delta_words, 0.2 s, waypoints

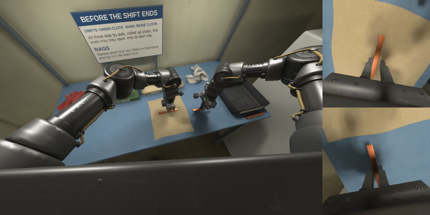R 282 619 392, 0 100 0, -24 0 97, 13. L 47 640 389, 0 100 0, 24 0 -97, 22. Base. Head -3 57. Camera 670, 0 84 54, 100 0 0

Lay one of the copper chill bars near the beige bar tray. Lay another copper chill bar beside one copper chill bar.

R up 1 close 7 L left 2 up 12 B500500500
